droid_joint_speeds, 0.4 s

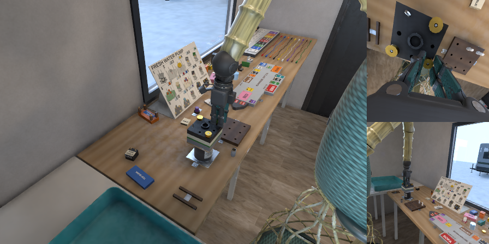R joints 139 -1 35 123 -48 -30 62, 537 47 193, -1 1 -100, 17 -99 -1, 21. Torso joints 710. Base. Camera 193 676 744, 50 -60 -63, -77 -64 0

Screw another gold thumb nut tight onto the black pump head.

[0.17, -0.29, -0.20, -0.01, 0.73, 0.21, 1.34, 0.90, 0.002, 0.000, 0.000, 0.000]
